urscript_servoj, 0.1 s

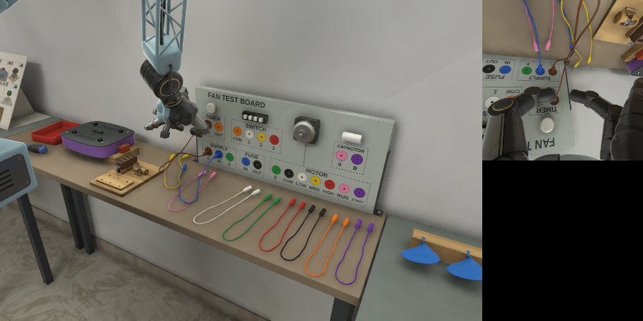R joints 43 48 35 124 10 -21 -124, 743 -85 182, 63 11 -77, -2 99 13, 23, tips 0 -24 158, 30 125 157, 0 22 160, -30 125 157. Torso joints 645. Camera -171 -590 601, 84 29 -45, 34 -94 2
servoj([0.7433, 0.8442, 0.6114, 2.1594, 0.1685, -0.3688, -2.1721])
rq_move(217)
set_thumb([0.000, -0.024, 0.158])
set_index([0.030, 0.125, 0.157])
set_middle([0.000, 0.022, 0.160])
set_ring([-0.030, 0.125, 0.157])
set_torso([0.645])

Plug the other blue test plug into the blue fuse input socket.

servoj([0.7640, 0.8182, 0.5889, 2.1549, 0.1278, -0.1945, -2.2375])
set_thumb([0.000, -0.025, 0.157])
set_index([0.030, 0.124, 0.157])
set_middle([0.000, 0.023, 0.160])
set_ring([-0.030, 0.124, 0.157])
